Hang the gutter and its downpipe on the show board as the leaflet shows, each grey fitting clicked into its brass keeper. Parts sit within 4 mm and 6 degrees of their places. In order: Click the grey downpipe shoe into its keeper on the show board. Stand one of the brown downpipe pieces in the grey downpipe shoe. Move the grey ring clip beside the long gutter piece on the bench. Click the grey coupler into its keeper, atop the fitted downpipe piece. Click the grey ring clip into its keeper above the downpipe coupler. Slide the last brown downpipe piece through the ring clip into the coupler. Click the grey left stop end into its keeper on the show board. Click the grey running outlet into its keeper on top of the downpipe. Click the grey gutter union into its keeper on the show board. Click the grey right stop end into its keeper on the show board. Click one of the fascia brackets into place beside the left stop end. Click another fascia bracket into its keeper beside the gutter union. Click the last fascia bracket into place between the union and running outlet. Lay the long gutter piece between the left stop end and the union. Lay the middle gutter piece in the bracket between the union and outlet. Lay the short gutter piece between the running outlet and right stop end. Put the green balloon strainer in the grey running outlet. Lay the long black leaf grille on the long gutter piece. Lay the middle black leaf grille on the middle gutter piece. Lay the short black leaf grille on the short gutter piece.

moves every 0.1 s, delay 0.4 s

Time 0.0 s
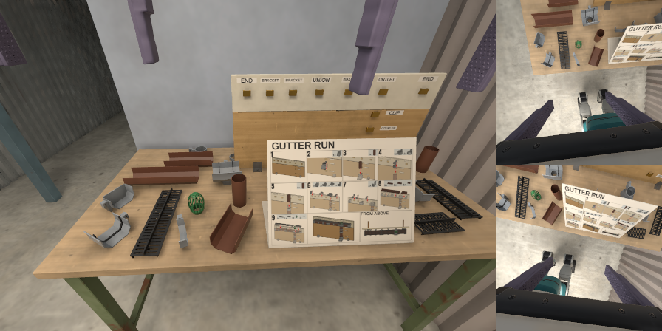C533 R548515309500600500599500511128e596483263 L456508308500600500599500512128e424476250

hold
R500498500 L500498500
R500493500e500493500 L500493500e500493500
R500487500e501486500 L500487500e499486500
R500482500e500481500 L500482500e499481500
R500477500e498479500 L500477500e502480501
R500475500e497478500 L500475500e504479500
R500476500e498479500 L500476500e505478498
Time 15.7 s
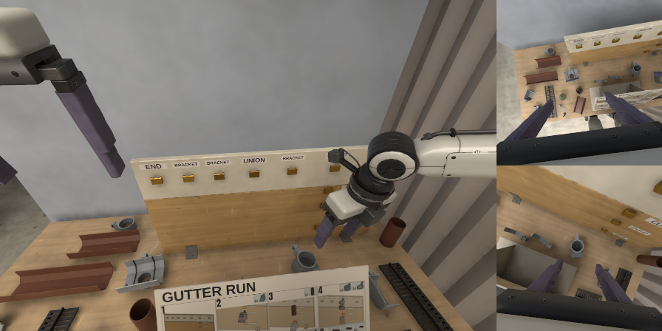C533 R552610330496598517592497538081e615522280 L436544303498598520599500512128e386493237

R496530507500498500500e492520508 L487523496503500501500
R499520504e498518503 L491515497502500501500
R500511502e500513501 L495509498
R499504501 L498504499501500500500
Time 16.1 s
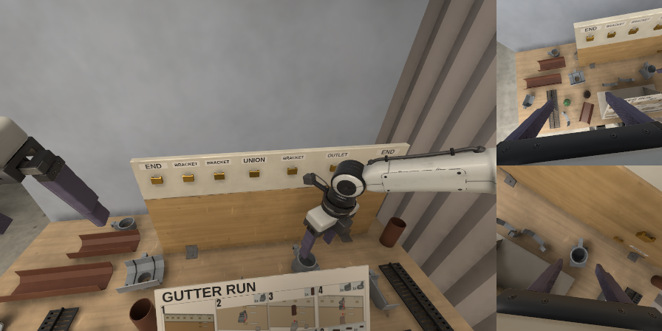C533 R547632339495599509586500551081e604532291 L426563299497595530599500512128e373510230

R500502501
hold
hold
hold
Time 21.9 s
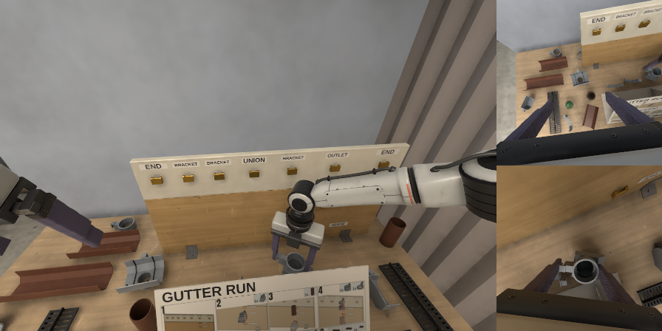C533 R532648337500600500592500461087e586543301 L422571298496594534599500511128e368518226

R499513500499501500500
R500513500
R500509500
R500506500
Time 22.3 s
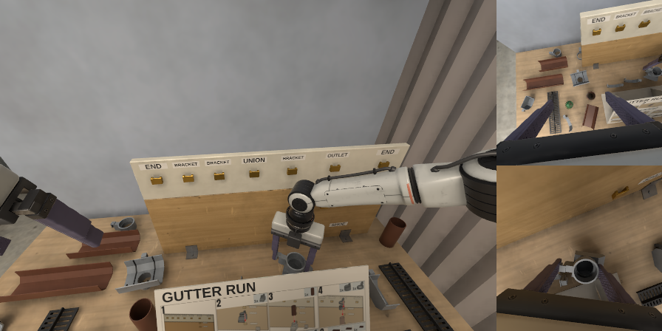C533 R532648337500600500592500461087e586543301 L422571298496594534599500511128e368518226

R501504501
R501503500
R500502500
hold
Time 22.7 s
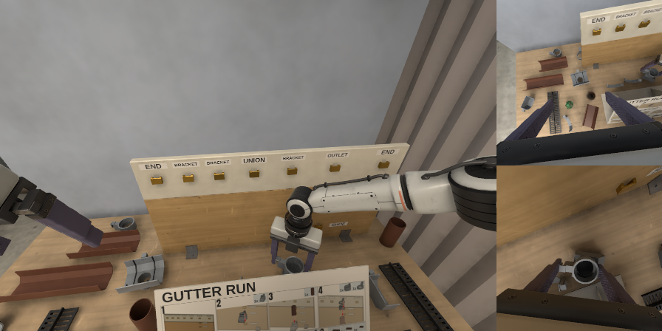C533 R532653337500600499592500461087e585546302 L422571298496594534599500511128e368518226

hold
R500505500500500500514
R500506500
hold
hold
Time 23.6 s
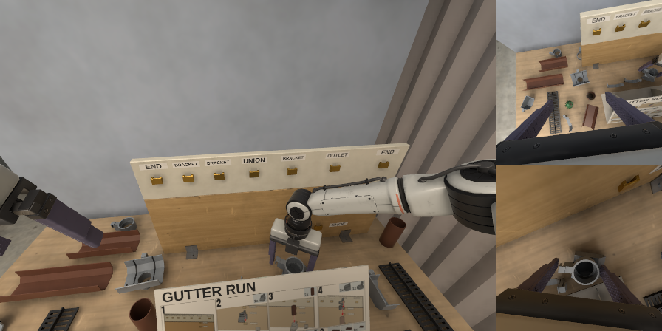C533 R532656337500600499592500461101e584548302 L422571298496594534599500511128e368518226

hold
hold
R500487500
R500474500500500500480
R501470500500498500500e507481499
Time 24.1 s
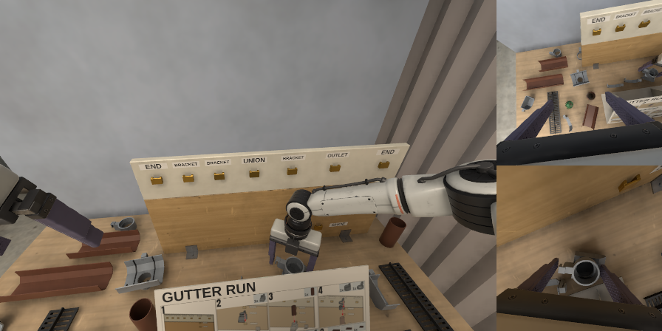C533 R532656337500600499592500461101e584548302 L422571298496594534599500511128e368518226

R501474499500493500500e505481498
R502478499501480501500
R504482498501467501500
R504485498502459502500
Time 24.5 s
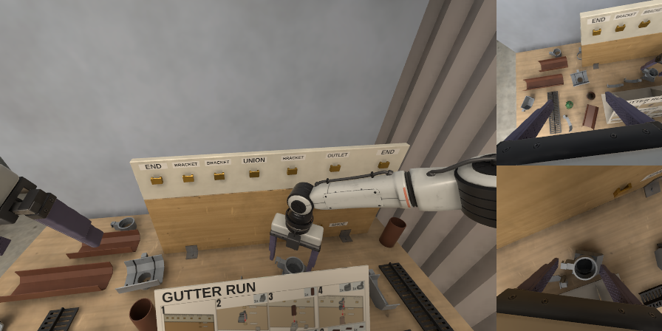C533 R532649338500600499592500461101e586545301 L422571298496594534599500511128e368518226

R504488497502456502500e513496494
R505491497503454502500e514495493
R504492498504454502500e512497494
R504494498504456501500e511497494
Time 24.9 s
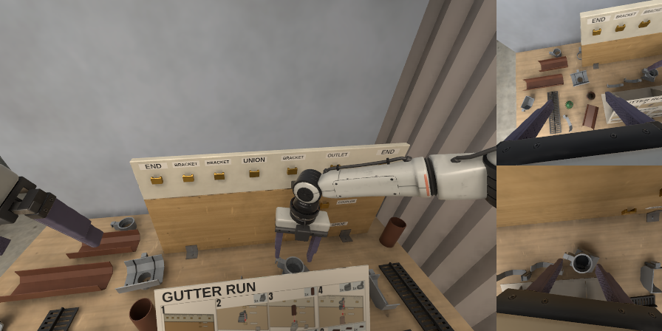C533 R533639337498600501600502497081e590539300 L422571298496594534599500511128e368518226

R504497498504459501500
R503500498503466500500
R502505499503474500500
R500513500502485500500
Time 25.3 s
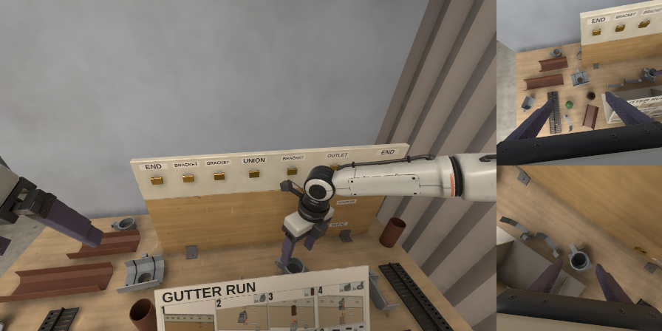C533 R535635336493600503579503562081e596537297 L422571298496594534599500511128e368518226

R499518500501494500500
R498516500
R499511501
R500506501500500500500
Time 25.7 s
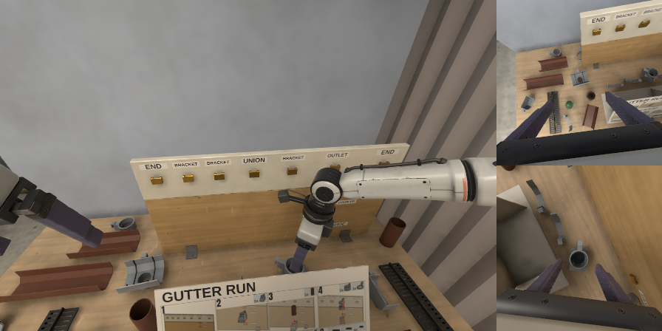C533 R536636335491599504542500591081e600538295 L422571298496594534599500511128e368518226

hold
hold
R499512500e496503502
R498524501500499501500e491510505
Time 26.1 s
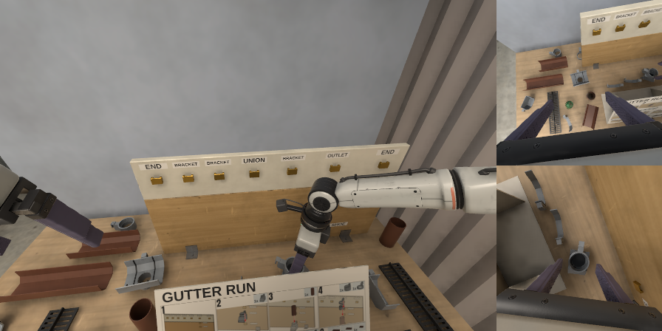C533 R535642335491599504540500592081e599542296 L422571298496594534599500511128e368518226

R497530501
R497531501500500500500
R497529501
R497525501
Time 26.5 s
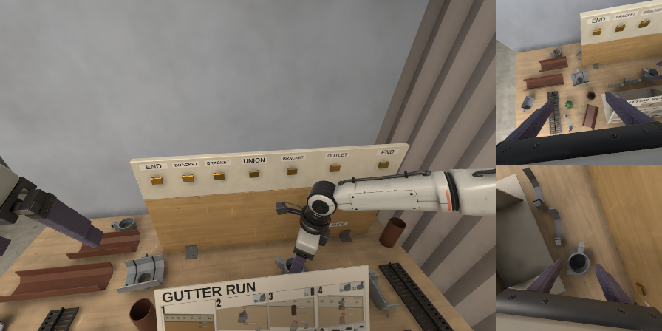C533 R535646336491599504539500592081e598543297 L422571298496594534599500511128e368518226

R499517501
R499509501500500500460
R499504501500500500460
R499502500500500500460
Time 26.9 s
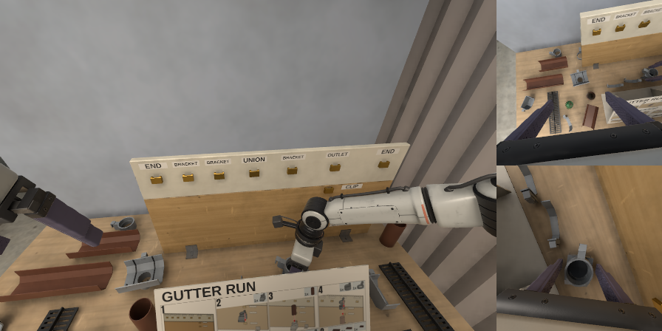C533 R534657336490599504539500592081e593550298 L422570298496594534599500511128e368518226

R500501500500500500460
R501501500500500500490
R501501500500500500490
R500501500500500500490
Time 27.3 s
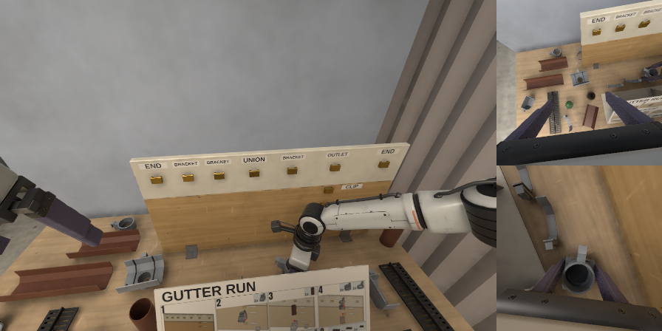C533 R533663336490599504539500592060e591553299 L422570298496594534599500511128e368518226

L500500500
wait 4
R501489500500501500500
R504479501500504500500
R512476506500512500500e512483496
R523480510499521500500e513485495
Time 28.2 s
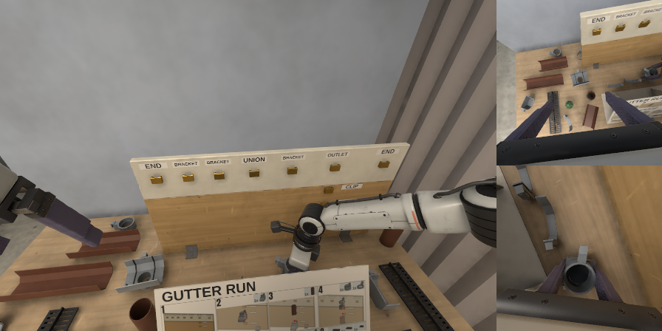C533 R533663336491599504539500592059e591553299 L422570298496594534599500511128e368518226

R533483515499530500500
R541484517500537499500
R542485517500539499500
R539486518501537500500
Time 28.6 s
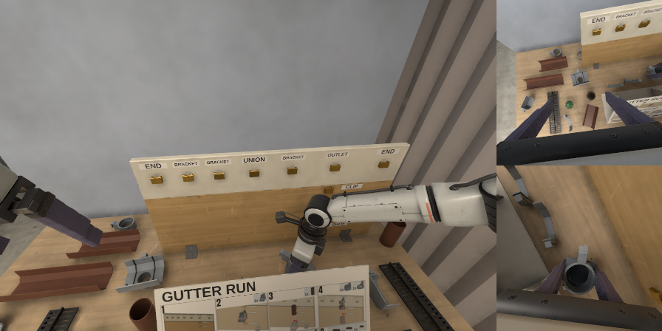C533 R537655338491599505550500586059e594549298 L422570298496594534599500511128e368518226

R534492518501531500500e509494494
R528499519501526500500
R518507519501518500500
R509512517500510500500
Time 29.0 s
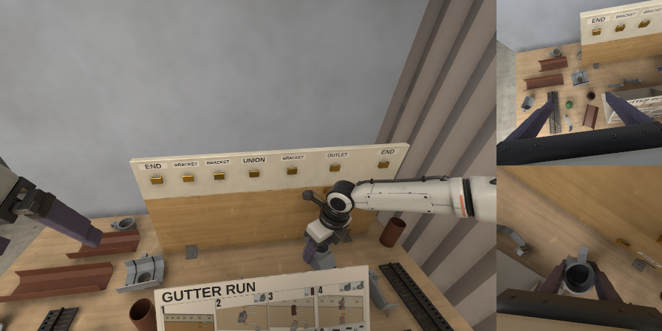C533 R554648345495600508588500547059e603545293 L422571298496594534599500511128e368518226

R503510513
R500506507
R499503503501500500500
R500501502
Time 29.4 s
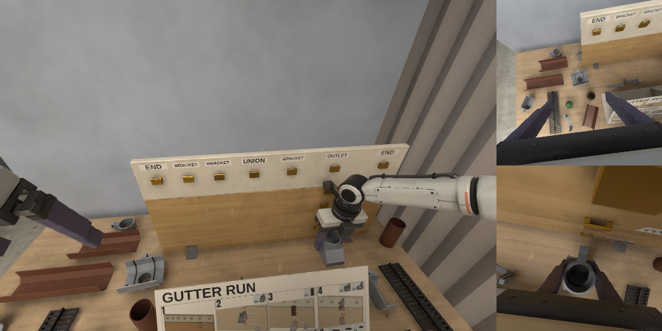C533 R565650353498599510599500514059e604546292 L422571298496594534599500511128e368518226

R500501501
hold
hold
hold
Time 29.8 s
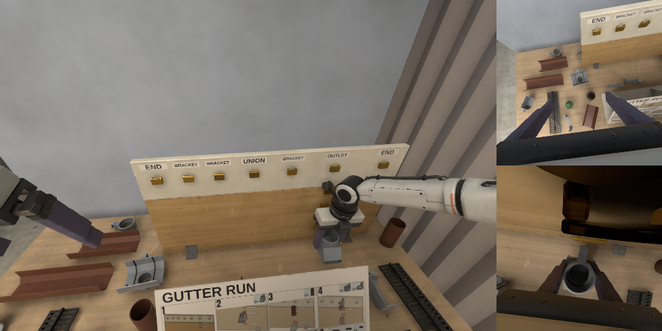C533 R565652357498599511599500512059e601548294 L422571298496594534599500511128e368518226

R499502505
R499504510
R499505509499500499500
R500505506
R500506503501500500500
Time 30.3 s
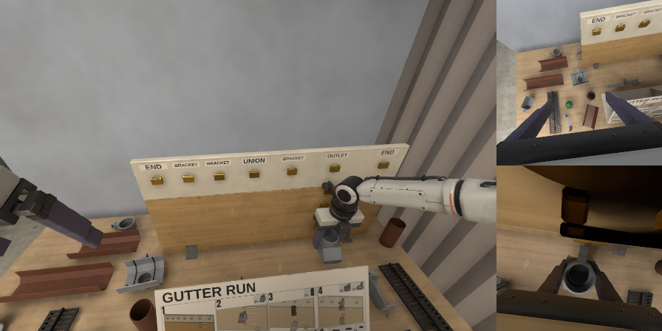C533 R565653357498599511599500512059e601549294 L422571298496594534599500511128e368518226

R500507503
R500509502
R501509502
R501508502
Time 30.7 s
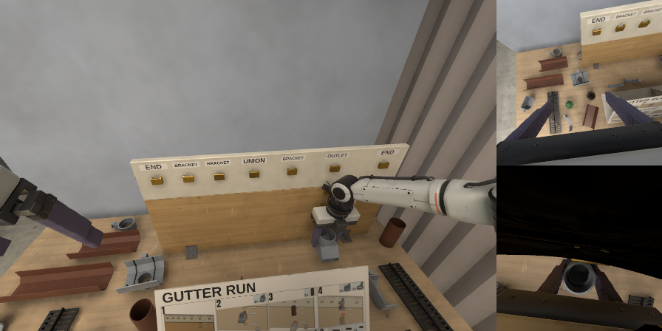C533 R565655360499600509599500512059e597551296 L422571298496594534599500511128e368518226

R501507502
R501508502
R501513502
R501518502
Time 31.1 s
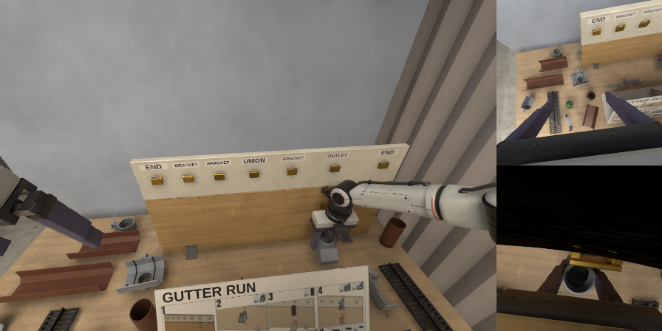C533 R565659360499599510599500513059e597554296 L422571298496594534599500511128e368518226

R501522502e491511504
R501523501e492509503
hold
hold
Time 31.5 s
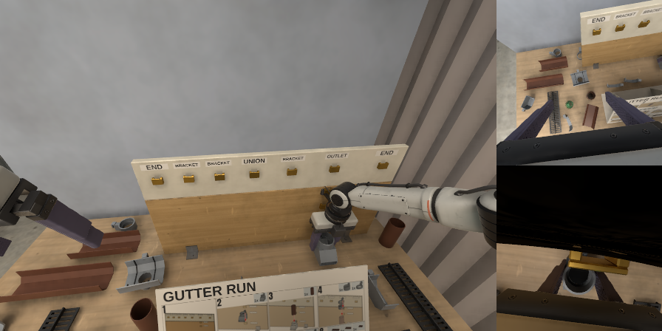C533 R565660361499599510599500513059e596555297 L422571298496594535599500511128e368519227

hold
R501512501499500500518
R501504501
R501502501
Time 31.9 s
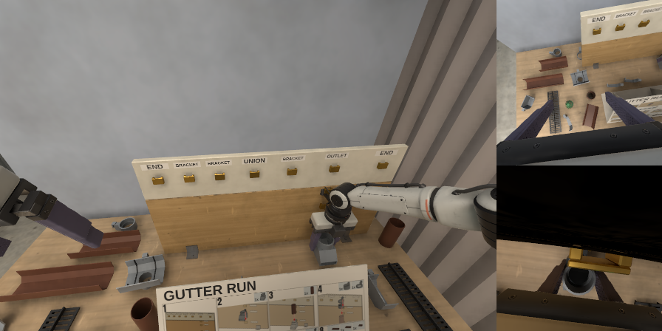C533 R565660361499599511599500512059e596555298 L422571298497594535599499511128e369519227

hold
hold
hold
hold
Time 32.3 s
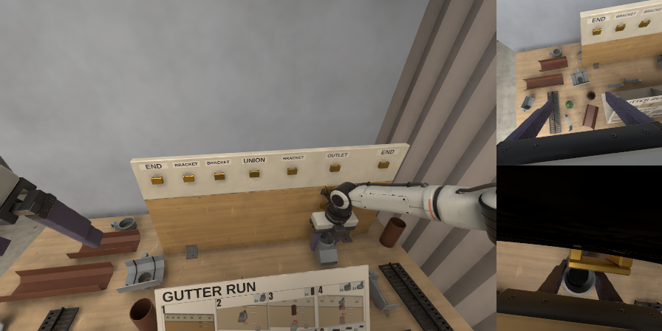C533 R565660360499599511599500512059e596554296 L422571298496594534599500511128e368518226

hold
hold
hold
hold
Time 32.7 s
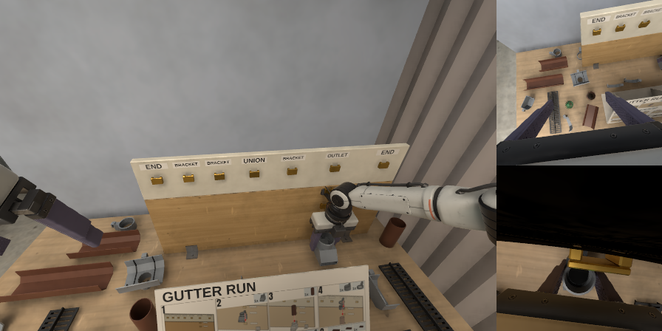C533 R565660360499599511599500512059e596554297 L422571298496594534599500511128e368518226

hold
R500487499
R501472497500500500495
R503458496
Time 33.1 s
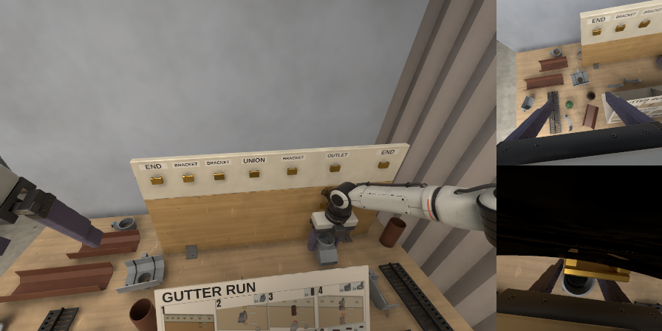C533 R565661360499599510599500512077e596554296 L422571298496594534599500511128e368518226

R507450496500501499500e518470491
R519450499502505499500e521469486
R532455501504508498500
R544465503505510498500
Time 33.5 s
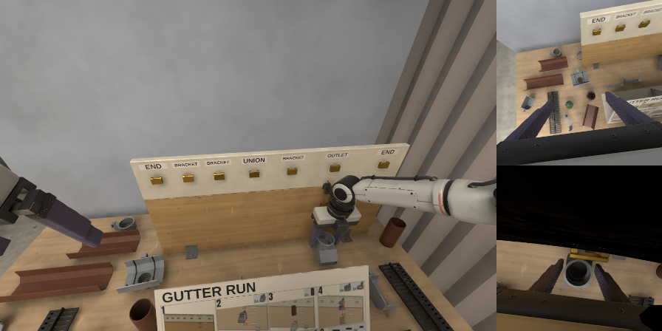C533 R565652359499599511599500512077e598551296 L422571298496594534599500511128e368518226

R552474506506512498500
R556484507508513498500e524494476
R558491507509514498500e522497476
R558499507509514498500e518504480
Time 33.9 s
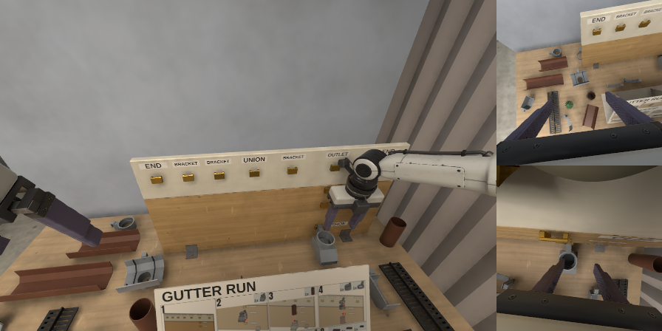C533 R573633359501599515600498505072e608538289 L422570298496594534599500511128e368518226

R557506507509513499500e515508483
R551511506508511499500e511507486
R544514505507509499500
R535513505506508500500
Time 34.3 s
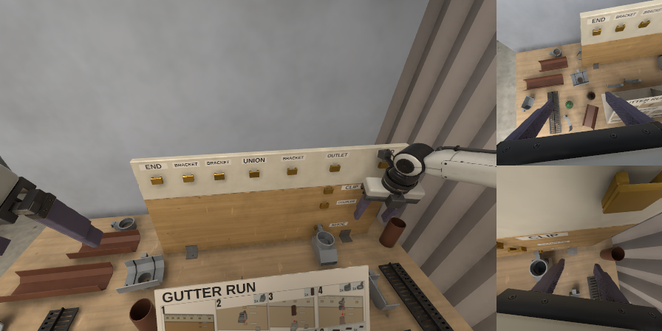C533 R601625362509596527598496482072e619536279 L422571298496594534599500511128e368518226

R527510503505506500500
R517507502503504499500
R509504501502502499500
R504502501501501500500
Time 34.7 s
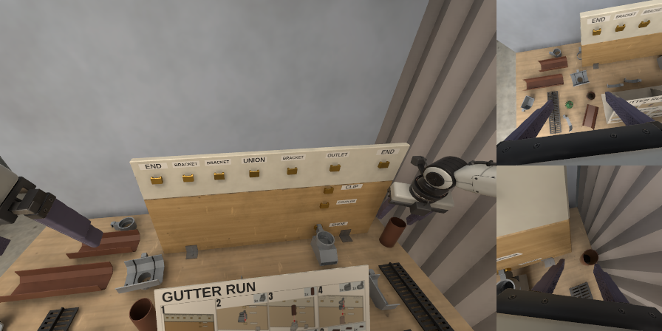C533 R620629365514593535595498468072e624539273 L422571298496594534599500511128e368518226

hold
hold
hold
R503512505
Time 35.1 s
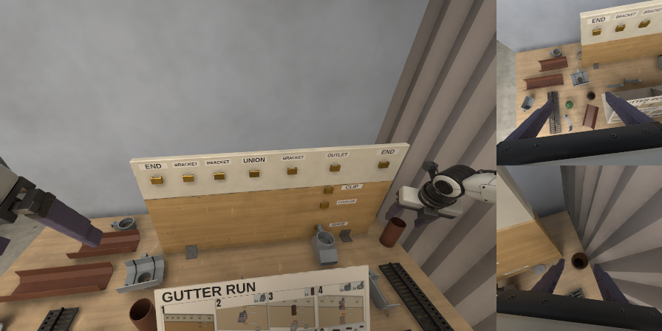C533 R628632366516591539592499462072e625541271 L422571298496594534599500511128e368518226

R506525509
R506530511
R505527512
R504519508
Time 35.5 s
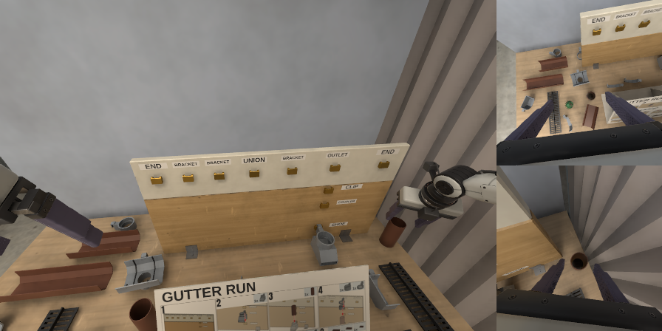C533 R629633366516591539592500461072e625541271 L422571298496594534599500511128e368518226

R503511505501500500471
R502505503
R500503501
hold
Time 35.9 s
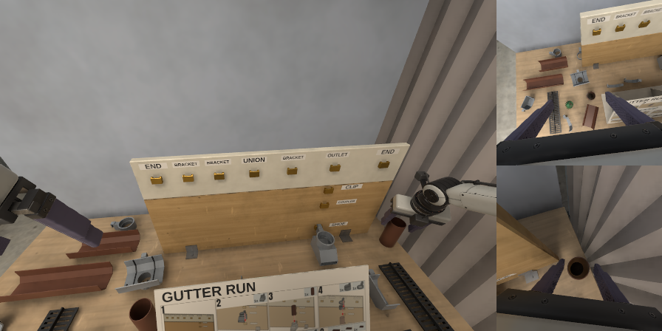C533 R631645371516591538592500461072e620547278 L422571298496594534599500511128e368518226

R500500500
hold
hold
hold
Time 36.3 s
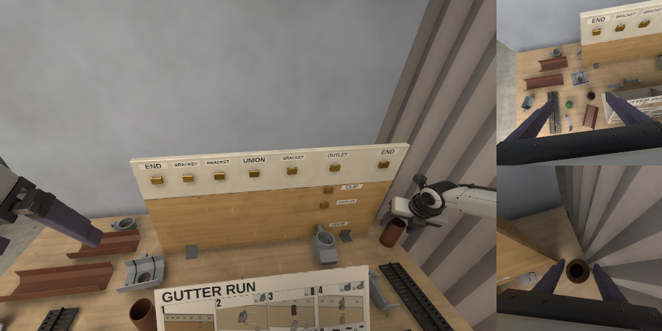C533 R632647372516591539592500461071e618550280 L422571298496594534599500511128e368518226

hold
R499489499e502490500
R497478497e507485494
R488475491500497500500e513485486
R478480482500495500500
R468483475500492500500
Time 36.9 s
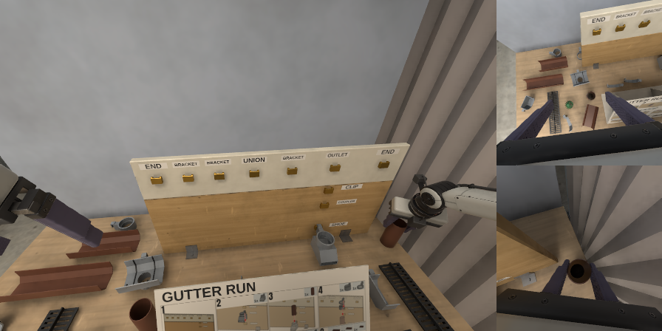C533 R632647372516591539592500461049e618550280 L422571298496594534599500511128e368518226

R460482472500490501500
R455481473501490501500
R452481476501489501500
R450481481501488500500
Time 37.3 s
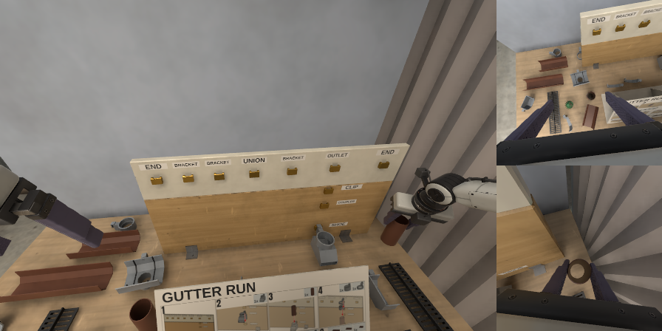C533 R627638368515590540594500465049e624543274 L422571298496594534599500511128e368518226

R449480486501488500500
R447480493501488500500
R446480499502488500500
R449481503502489500500
